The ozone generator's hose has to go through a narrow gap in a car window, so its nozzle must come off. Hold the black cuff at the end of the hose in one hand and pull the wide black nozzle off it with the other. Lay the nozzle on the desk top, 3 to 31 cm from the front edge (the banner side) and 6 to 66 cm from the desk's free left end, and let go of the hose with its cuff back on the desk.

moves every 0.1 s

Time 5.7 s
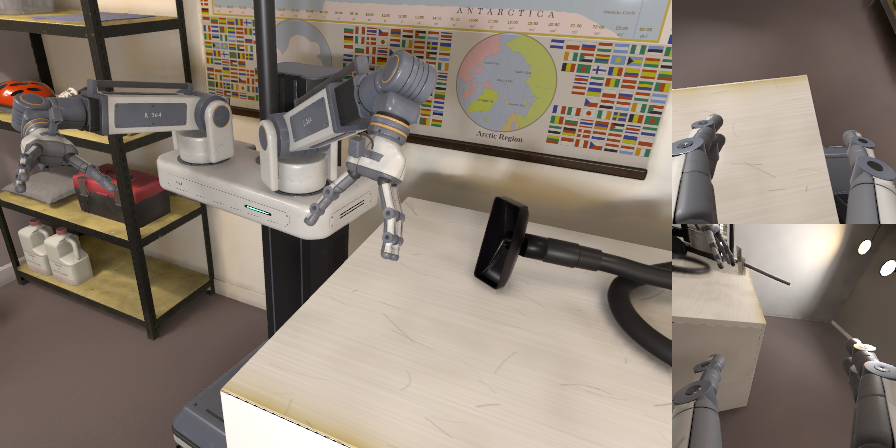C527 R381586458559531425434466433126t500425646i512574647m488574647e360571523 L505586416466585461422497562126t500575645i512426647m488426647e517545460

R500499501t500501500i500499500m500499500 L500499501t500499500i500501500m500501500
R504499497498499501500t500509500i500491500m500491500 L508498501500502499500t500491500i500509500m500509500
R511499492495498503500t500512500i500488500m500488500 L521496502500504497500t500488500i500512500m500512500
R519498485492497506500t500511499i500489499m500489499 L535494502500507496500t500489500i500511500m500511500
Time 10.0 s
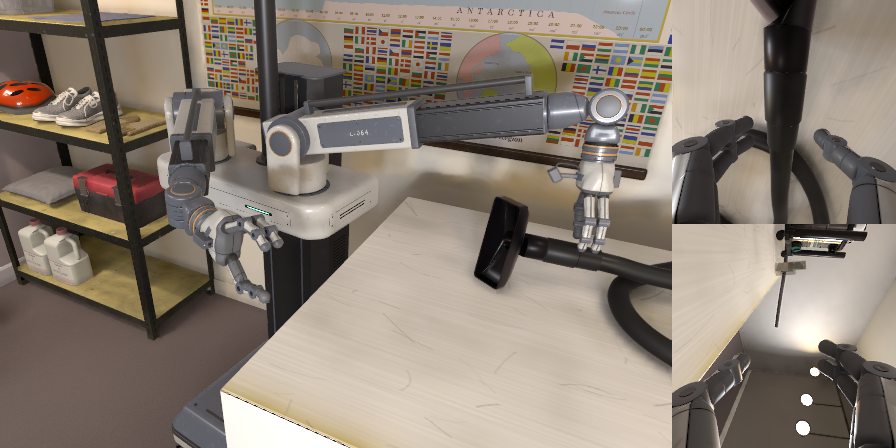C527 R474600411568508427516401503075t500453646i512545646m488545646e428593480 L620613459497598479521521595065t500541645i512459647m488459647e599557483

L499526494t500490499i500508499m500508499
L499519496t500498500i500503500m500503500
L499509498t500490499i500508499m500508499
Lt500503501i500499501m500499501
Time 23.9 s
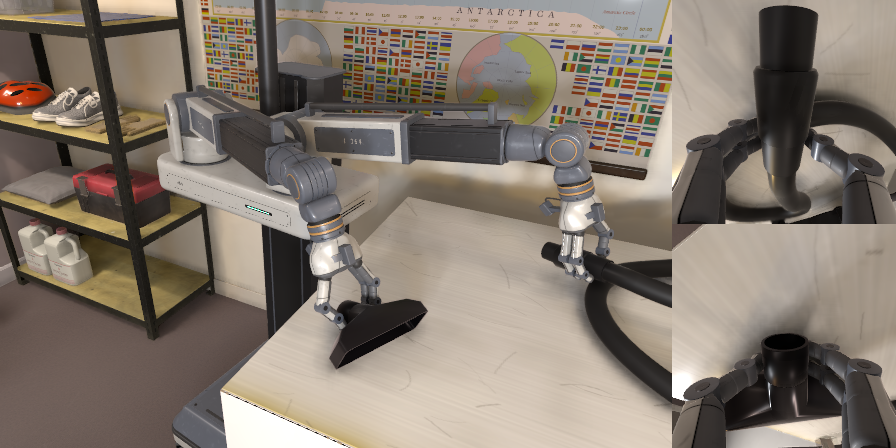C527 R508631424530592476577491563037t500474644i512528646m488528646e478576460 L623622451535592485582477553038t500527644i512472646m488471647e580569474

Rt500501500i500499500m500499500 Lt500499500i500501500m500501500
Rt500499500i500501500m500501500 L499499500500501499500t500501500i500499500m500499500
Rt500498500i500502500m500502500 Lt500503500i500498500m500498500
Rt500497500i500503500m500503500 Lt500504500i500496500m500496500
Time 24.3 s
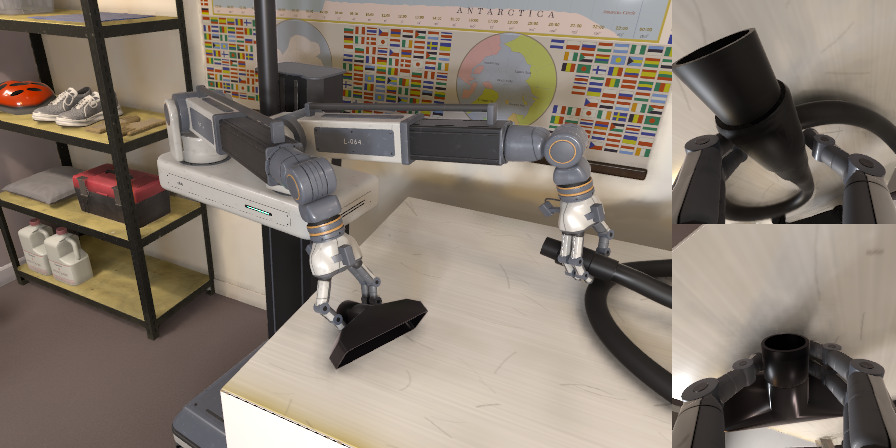C527 R508631424530592476577491563042t500472644i512530647m488530646e478577460 L623622451536592485582477552041t500529645i512471647m488470647e580570474

Rt500492501i500507500m500507500 Lt500509500i500491500m500492500
Rt500482501i500515500m500516500 Lt500519500i500482499m500485499
Rt500480501i500518500m500518500 Lt500523500i500476499m500483500
Lt500514501i500486500
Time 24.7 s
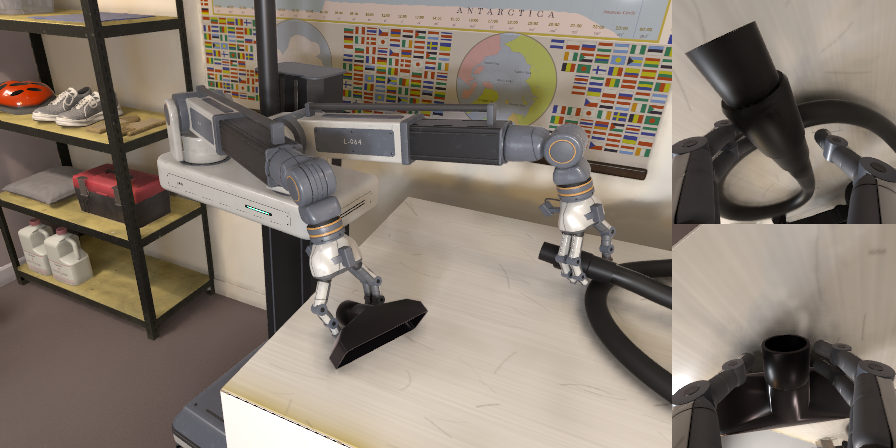C527 R508632423530593477577491563071t500456645i512543647m488544647e478577460 L623622451536592485582477552074t500547645i512454647m488456647e580570474

Lt500505500i500495500m500493500
Rt500497500 Li500502500
Li500502500
hold
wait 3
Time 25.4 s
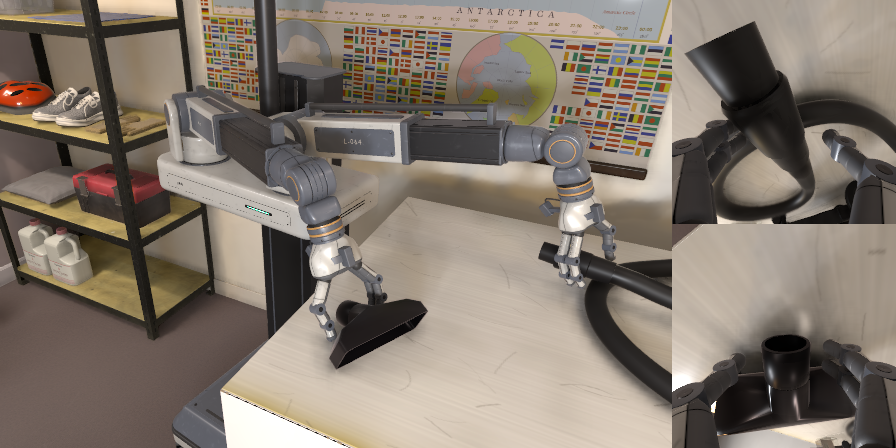C527 R508632423530593477577491563085t500449645i512550647m488550646e478577460 L623622451536592485582477552085t500551645i512449647m488450647e580570474

R497493503 L498493501
R494483505 L494484503
R490472508 L490474505
R486464512 L486466506
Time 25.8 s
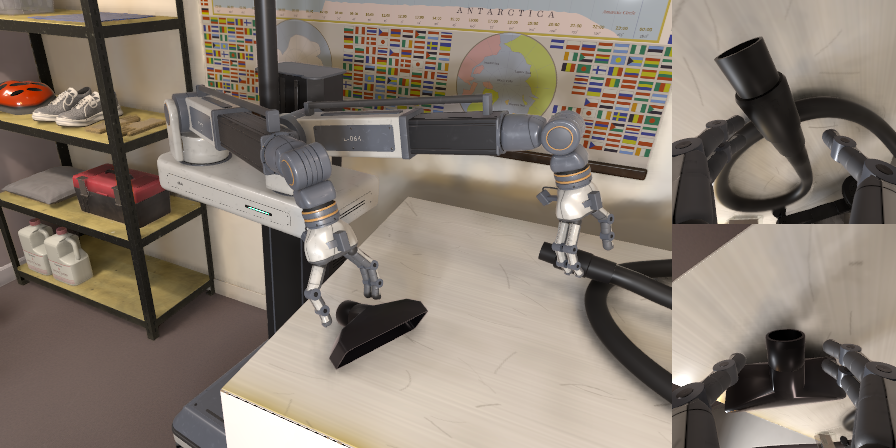C527 R506626425530593476577491563085t500449645i512550647m488550646e476572461 L621617452536592485582477552085t500551645i512449647m488450647e578565475

R484463515 L486463506
R484466517 L486465506
R486472516 L488471505
R489478513 L491477504
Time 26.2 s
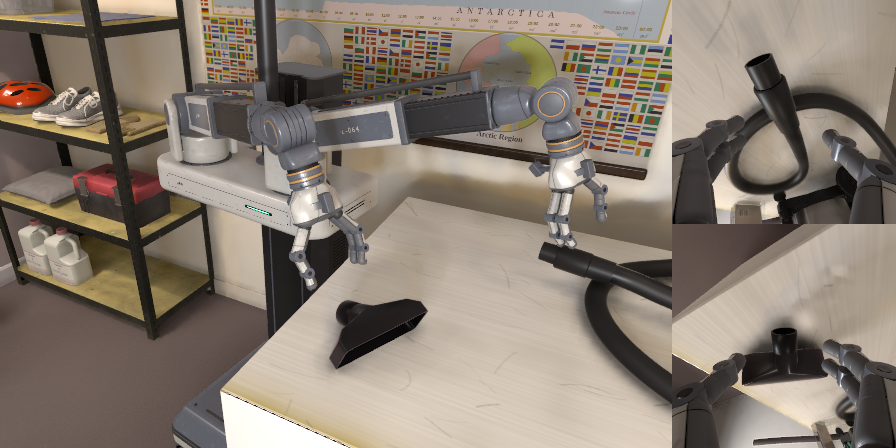C527 R499611432530592476577491563085t500449645i512550647m488550646e470560468 L615602454536592485582477552085t500551645i512449647m488450647e573554477

R492486508 L494484503
R496493504
hold
hold
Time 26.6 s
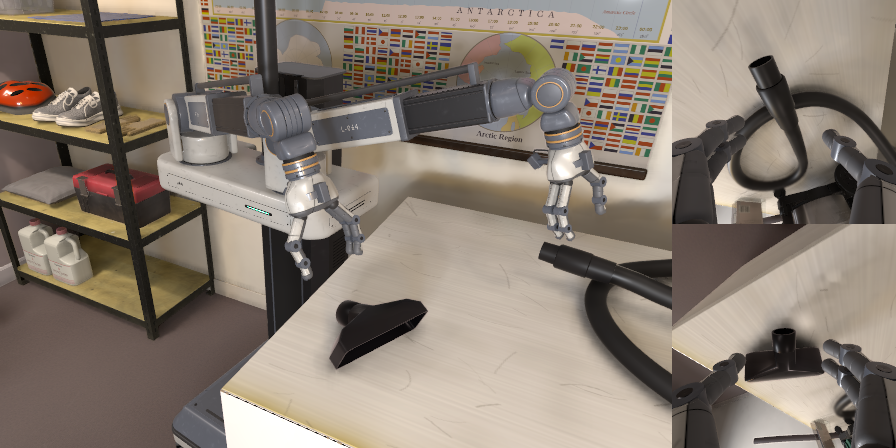C527 R498609434530593477577491563085t500449645i512550647m488550646e469557470 L614599455536592485582477552085t500551645i512449647m488450647e572551478

hold
hold
R499499500
hold
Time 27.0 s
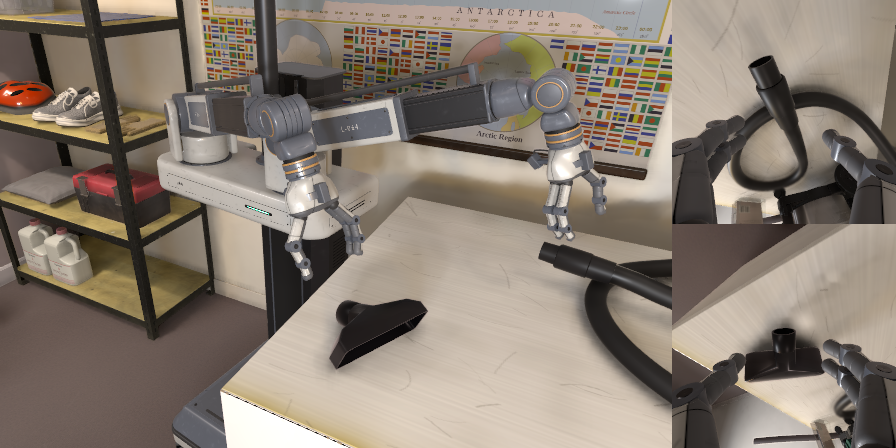C527 R498609434530593477577491563085t500449645i512550647m488550646e469557470 L614599455536592485582477552085t500551645i512449647m488450647e572551478

hold
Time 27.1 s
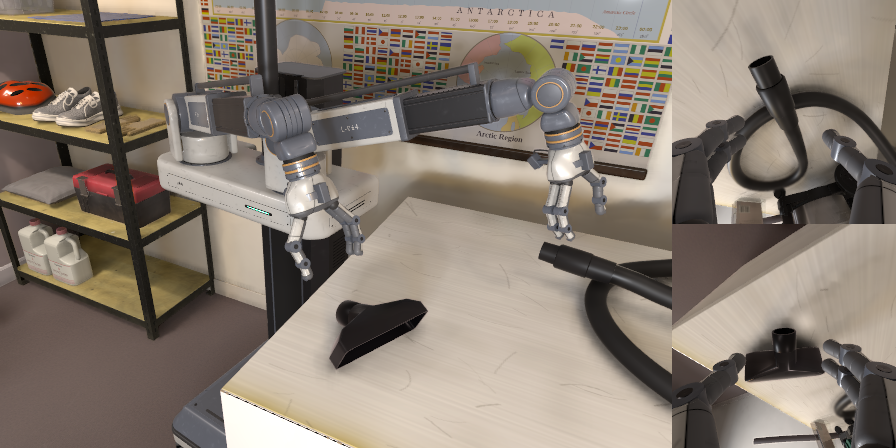C527 R498609434530593477577491563085t500449645i512550647m488550646e469557470 L614599455536592485582477552085t500551645i512449647m488450647e572551478

hold
hold
hold
hold
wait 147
done
